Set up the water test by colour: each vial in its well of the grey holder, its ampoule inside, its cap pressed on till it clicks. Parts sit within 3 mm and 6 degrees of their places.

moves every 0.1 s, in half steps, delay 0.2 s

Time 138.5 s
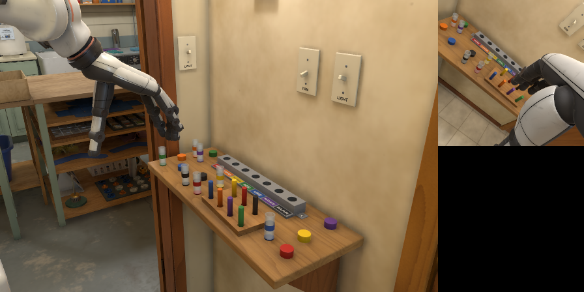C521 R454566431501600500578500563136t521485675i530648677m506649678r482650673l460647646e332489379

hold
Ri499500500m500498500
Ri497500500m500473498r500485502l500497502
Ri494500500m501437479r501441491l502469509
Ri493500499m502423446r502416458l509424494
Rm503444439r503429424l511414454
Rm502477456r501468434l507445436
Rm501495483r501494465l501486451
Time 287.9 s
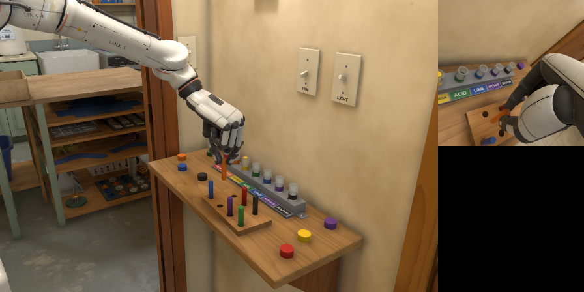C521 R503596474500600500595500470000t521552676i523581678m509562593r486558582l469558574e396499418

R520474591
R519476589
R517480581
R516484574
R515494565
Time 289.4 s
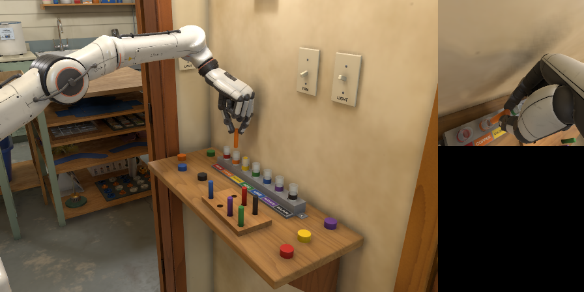C521 R513591520500600499596500470000t521552676i523581678m509563589r486560580l469560572e412537448

R499518497500500496500
R497520497
R497524497501500498500
R499528497
R499532497t502510497m500501499r500501499
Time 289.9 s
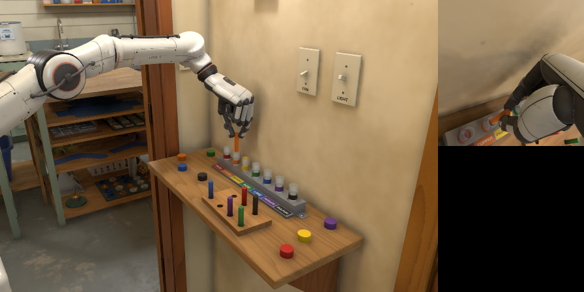C521 R513595520502600499595497470000t521552676i523581678m509563589r486560580l469560572e411534447

R499534497
R499530497
R499522497
R499514497
R499508497
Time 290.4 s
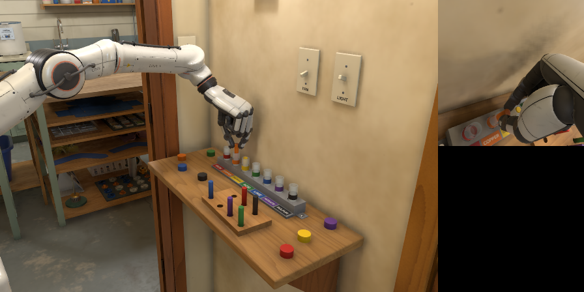C521 R513604520503600499595497470000t522552676i523582678m509564589r486561579l469560572e411534447

R499502497
R499500497
hold
hold
Rt501505499i500495499
R499500497t501500500i500499500
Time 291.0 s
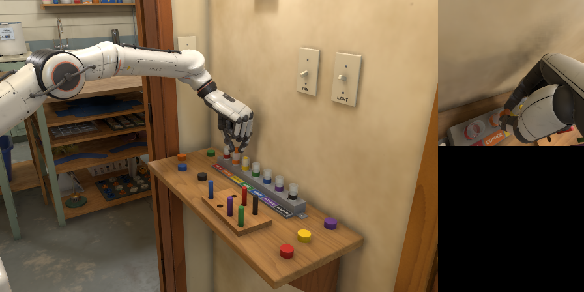C521 R513607520503600499595497470000t522552676i523582678m509564589r486561579l469560572e411534447

Rt500499500i500501500
R499498497t500498500i500501500
R499494497t500498500i500502500
R499492497t500497500i500503500
R499482497t500492500i499509500m500498506r500500504l501498505
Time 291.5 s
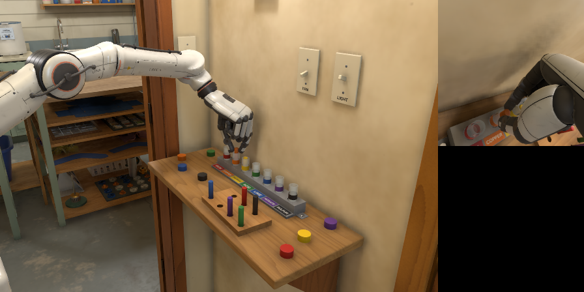C521 R513607520503600499595497470002t522550677i523583678m509564589r486561579l469560572e411534447

R498470490500502500500t500488500i499512500m500499506r500498505l500498504
R486458466503508499500m500498511r500497510l501497508
R475454437504512500500i499505500m500500506l500499505
R465462413505516498500m500501506r500500505l500500505
R459480402507518499500m500500503r500500503l501500502
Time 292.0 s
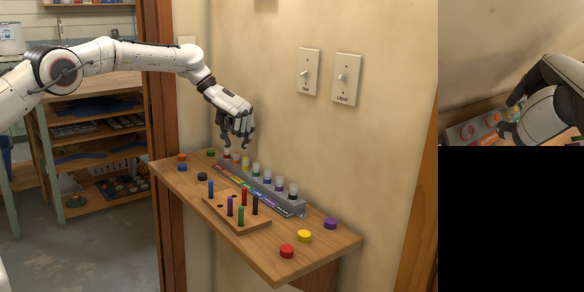C521 R512601518503600500595497468019t522538677i522595678m509563596r486558585l469557577e409529445

R458494399507520499500m500500503r500500503l501500502
R457498397507522499500m499500503l501500502
R457504397506522501500m499500503r500499502l500500502
R459512398504520500500l500499502
R464522411502518501500m500500502
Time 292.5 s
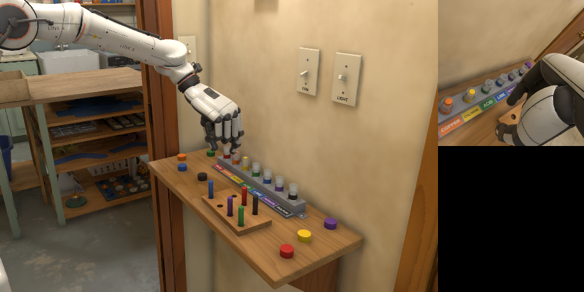C521 R503596495506600507589497454022t522536677i522597678m509562602r486558592l470557582e397504427

R471530431502514501500l501499501
R483530458502508501500m500500501
R492524479499504502500
R497514492
hold
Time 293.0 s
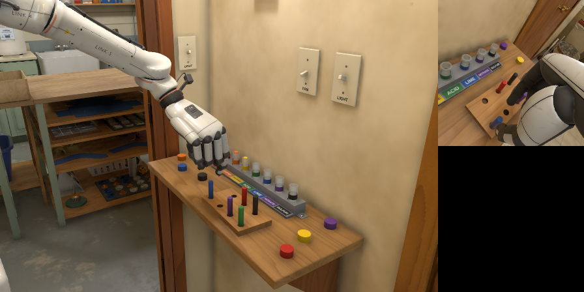C521 R493602473509599512580500440022t522536677i522597679m509562605r486557593l470555585e390496416

hold
hold
hold
hold
R500510500
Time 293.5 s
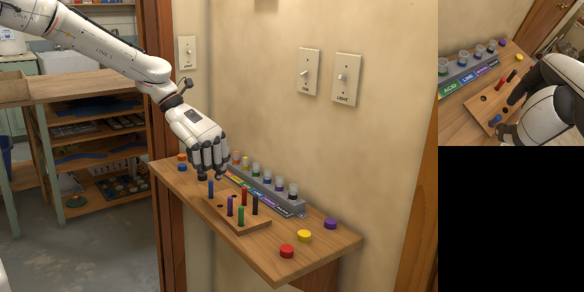C521 R493604472508599510580500440022t522536677i522597679m509562605r486557594l470555585e391496417

R500520500
R502530501501502498500
R502530501
R499524502
R500512500
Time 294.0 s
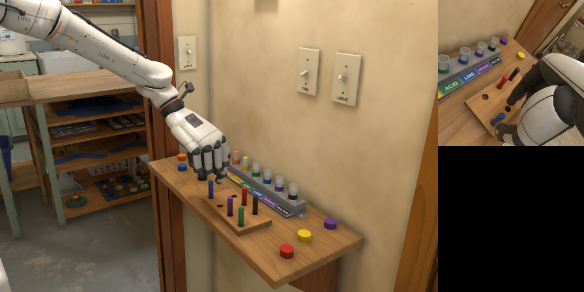C521 R493607472508599510580500440022t522536677i522597679m509562605r486557594l470555585e392497418

hold
hold
R498498499
hold
hold
hold
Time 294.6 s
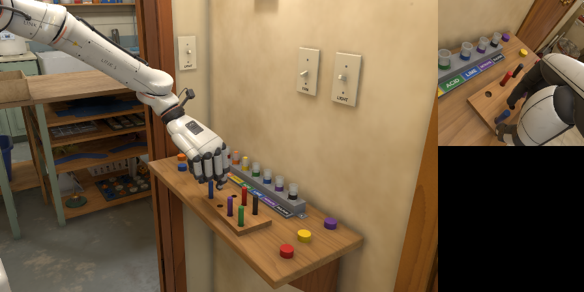C521 R494612473509599511579499439022t522536677i522597679m509562605r486557594l470555585e394499420

Rt500505500i500493500
hold
Rt500505500i500493499
Rt499504500i500493499
Rt500504500i501494500
Rt500504500
Rt500504500i501495500
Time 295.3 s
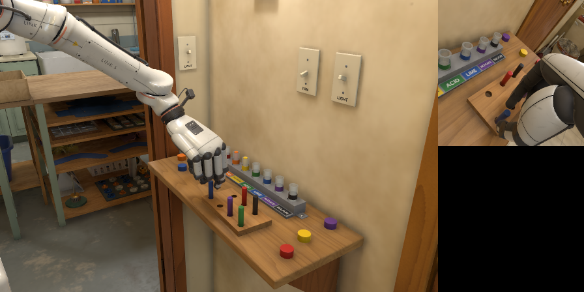C521 R494612473509599511579499439013t522541677i522590678m509562605r486557594l470555585e394499420

Rt500504500i500494500
Rt500504500
Rt500505500i500495500
Rt500502499i500497499
Rt500505498i501494497m500500498r500501498l500500498
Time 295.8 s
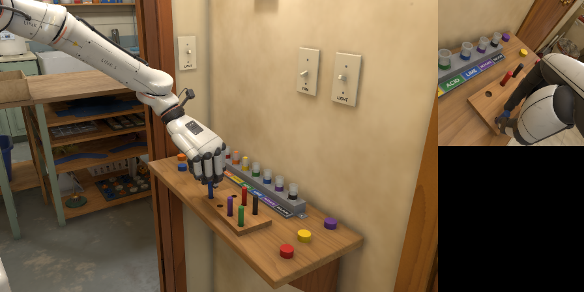C521 R494612473509599511579499439003t522547677i523581679m509562605r486557594l470555585e394499420

Rt501509497i502490496m500500495r500500496l501500496
Rt501510497r500500496
R499492497m500500495r500500496l501501496
R499478497m500500496r500500496l501501496
R508460501m500500496r500500496
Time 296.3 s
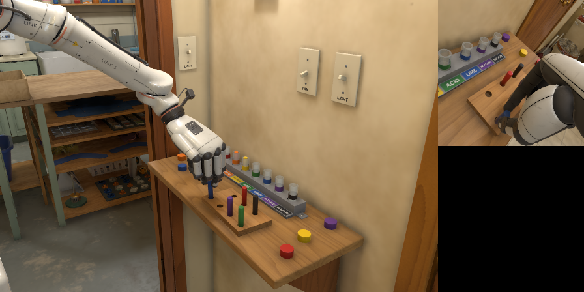C521 R494612473509599511579499439001t522549676i523579678m509562601r486557590l470555581e394499420

R522440505m500500496r500501496l500501497
R543434512m500500496r500501496l500501497
R564436519m500500496r499501496l500501497
R581446524m500500496r499501497l500501497
R588454527500498500500m500500496r499501497
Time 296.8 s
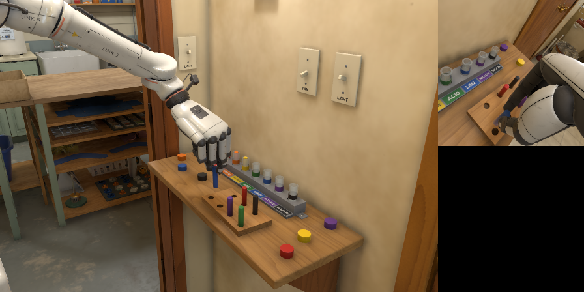C521 R497602474509599511579499439000t522549676i523579678m509562596r486557585l470557577e394498419

R590460528
R590468528m500501497r500502499l500501499
R587478526
R572496520
R552508516r499502499
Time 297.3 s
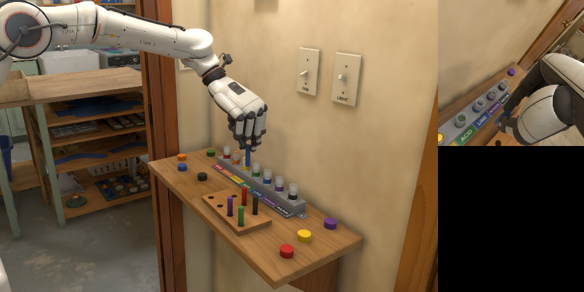C521 R520589481507599510580500440001t522549676i523579678m509563590r486558580l469558573e409512427

R527516507
R510512502
hold
R498498499
hold
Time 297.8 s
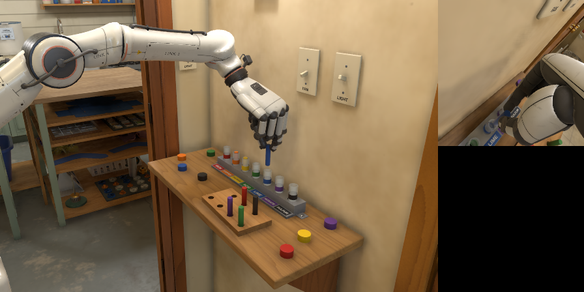C521 R534591485508599510580500440001t522549676i523579678m509564589r485561580l469559572e418525432

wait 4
R498498499
hold
hold
hold
R499504497
R499512497
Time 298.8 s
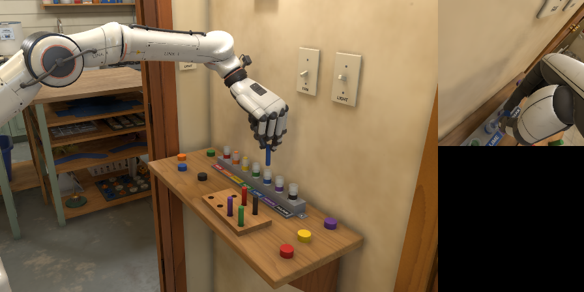C521 R534591486509599510580499440001t522549676i523579678m509564589r485561580l469559572e417524431

R499520497
R499522497
R499524497
R498526499
R498530499
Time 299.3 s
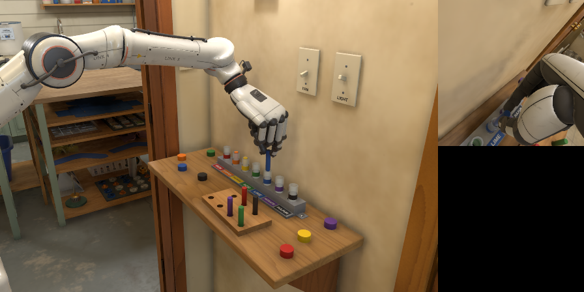C521 R535596486508599510580499440001t522549676i523579678m509564589r485561580l469559572e418525432

R498534499
R499532497
R499524497
R499514497
R498508499
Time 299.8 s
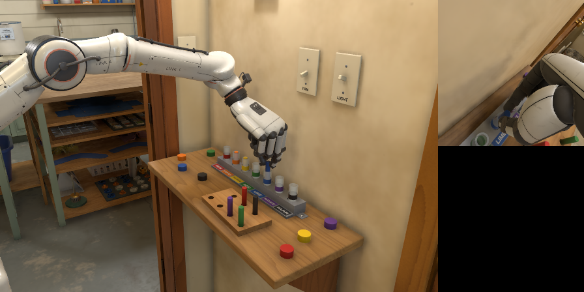C521 R535604486508599510580499440001t522549676i523579678m509564589r485561580l469559572e418526432

R498502499
hold
hold
R499498497t501507498i501493498
R499500497t500502499i500498499
Rt500499500i500501500
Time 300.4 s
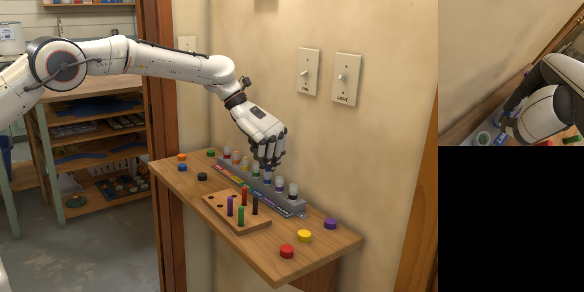C521 R535606486509599510580499440001t522549676i523579678m509564589r485561580l469559572e419526432

Rt500499500i500501500
R498496499t500498500i500502500
R498492499t500498500i500502500
R499482497t500494500i499508500m500499503r500499502l500499502
R496472494t500489500i498513500r500500505l500500504
